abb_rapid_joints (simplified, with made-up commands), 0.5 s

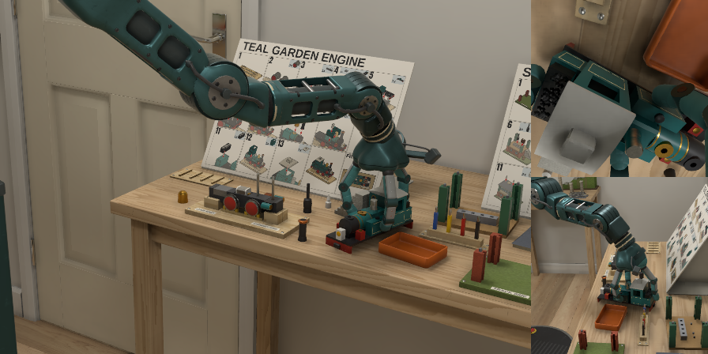R joints 21 41 48 15 -51 157, 629 -188 839, 0 0 -100, -100 5 0, 90, tips 0 -79 152, 36 21 153, -35 20 153. Torso joints 708. Base. Camera -600 -1058 1433, 69 64 -33, 69 -73 2
MoveAbsJ [21.1,41.3,47.7,14.8,-51.3,156.7], v10, fine, tool0;
g_MoveTo 90.3;
Set_thumb [0.0,-78.8,152.5];
Set_index [36.1,20.9,152.9];
Set_middle [-34.6,20.0,152.6];
Set_torso [708.4];
Set_base [0.0,0.0,0.0];

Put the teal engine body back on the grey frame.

MoveAbsJ [21.2,41.2,47.8,14.9,-51.4,156.7], v10, fine, tool0;
g_MoveTo 62.8;
Set_thumb [0.0,-45.1,152.3];
Set_index [7.1,5.0,141.3];
Set_middle [-4.9,3.5,140.3];
Set_base [0.2,0.0,0.0];
